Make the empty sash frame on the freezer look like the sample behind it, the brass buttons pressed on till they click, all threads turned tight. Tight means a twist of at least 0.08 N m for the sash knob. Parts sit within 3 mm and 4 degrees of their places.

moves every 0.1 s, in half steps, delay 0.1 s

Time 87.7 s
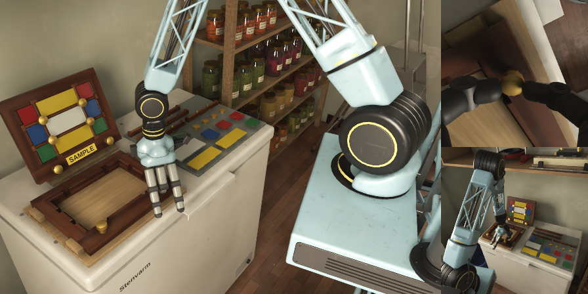C536 R461685459500600500519500402020t500475658i530617663m500519660r470617664e511511459

R499502498502616499500i500497502m500494498r500502498
R500502500499616498500t500505498i500496503r500502498
R500502500499616498500t500506498i500496503m500493497
R500502500500616500500i500496503m500492497r500503498
R502502499502616499500t500506497i500496502m500491496
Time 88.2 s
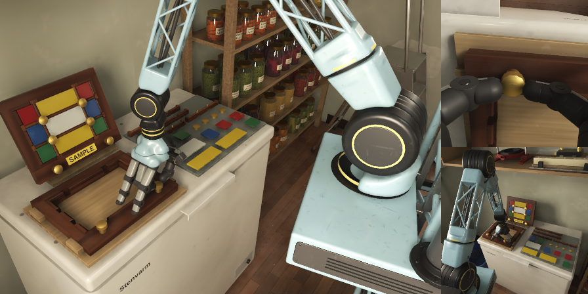C536 R461685459500600500420500440020t500476658i530611667m500519660r470613666e505510446

R502502499502616499500t500507497i500496502m500490495r500503498
R502502499499616498500
R502502499500616500500t500508497i500497502m500489495r500499501
R502502499500614500500t500508496i500497502m500488494r500498501
R502502499502614499500t500509496i500496503m500487494r500498502
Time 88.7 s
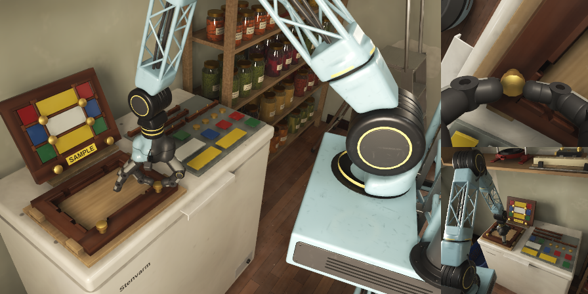C536 R461685459500600500404500528020t500476658i530607670m500519660r470614666e500510435

R503502498500616497500e475508444
R503502498500616500500i500496502m500485493r500500499
R503502498500616500500t500510495i500496502m500484492r500499500
R503502498500616500500i500496502r500495503
R503502498500616497500t500511494i500497502m500483491r500492505
